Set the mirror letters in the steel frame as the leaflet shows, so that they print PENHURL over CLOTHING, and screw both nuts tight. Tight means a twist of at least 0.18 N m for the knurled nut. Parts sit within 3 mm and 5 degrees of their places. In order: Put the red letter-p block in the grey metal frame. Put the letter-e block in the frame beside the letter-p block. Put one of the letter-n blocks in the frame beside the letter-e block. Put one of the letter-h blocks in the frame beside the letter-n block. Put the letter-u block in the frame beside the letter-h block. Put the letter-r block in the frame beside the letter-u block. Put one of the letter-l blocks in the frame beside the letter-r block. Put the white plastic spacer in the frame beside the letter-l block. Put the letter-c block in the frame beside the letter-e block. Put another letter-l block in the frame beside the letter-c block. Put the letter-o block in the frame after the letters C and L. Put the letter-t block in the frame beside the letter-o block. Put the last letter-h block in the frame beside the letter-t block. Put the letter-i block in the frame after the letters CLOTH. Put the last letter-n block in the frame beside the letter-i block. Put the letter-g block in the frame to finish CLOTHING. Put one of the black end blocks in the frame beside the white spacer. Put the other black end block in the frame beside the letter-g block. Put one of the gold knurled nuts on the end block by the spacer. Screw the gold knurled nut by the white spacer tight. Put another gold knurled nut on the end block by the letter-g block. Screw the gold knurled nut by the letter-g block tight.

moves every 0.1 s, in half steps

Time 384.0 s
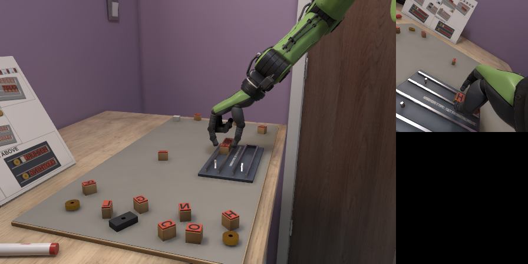C517 R518570451496599490405500531018t515523624i515571626m506543573r490540565e589490497

R487466520508502498500
R483470538515506496500
R484480556521508494500
R487492568527508493500
R489504567529502492500
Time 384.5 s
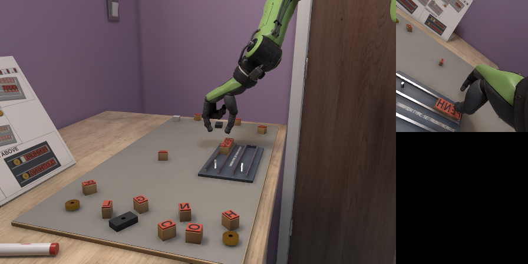C517 R514564462500600504406498535018t515523624i515571626m506543574r490540566e564467500

R491512560525496493500
R495512545517494495500
hold
R503502505
hold
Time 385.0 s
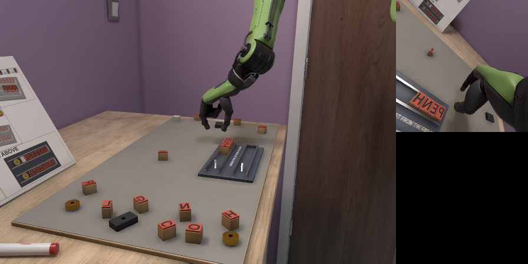C517 R513566472503599517405497532018t515523624i515571626m506543574r490540566e558464499

hold
hold
R500500500
B500500499
B500500491
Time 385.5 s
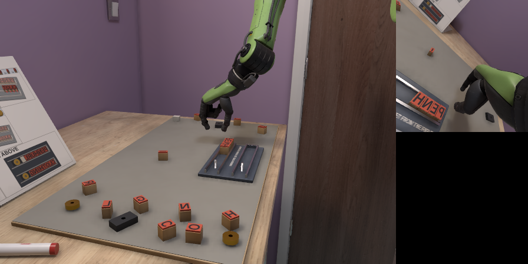C517 R513566472503599517405497532018t515523624i515571626m506543574r490540566e559464499

B500500476
B500500458
R502500501 B500500443
R505500503 B500500434
R502500501500502500500 B500500429
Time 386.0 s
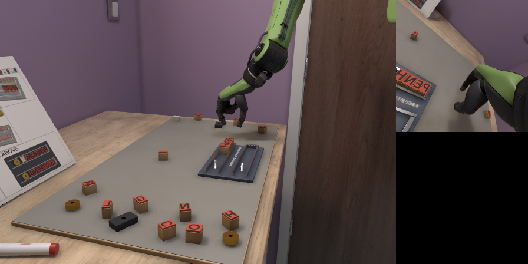C517 R528567486506599516411497546018t515523624i515571626m506543574r490540566e579465506

B500500429
B500500434
B500500445
B500500459
B500500476
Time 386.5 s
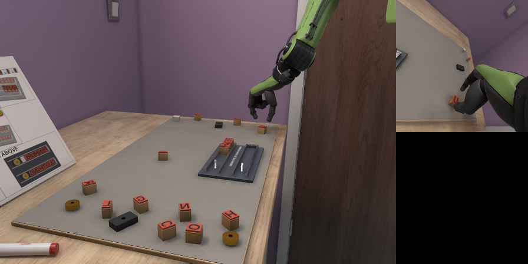C517 R553567501509599514424497565018t515523624i515571626m506543574r490540566e604463510

hold
R495498497
hold
hold
R502500499500498500500
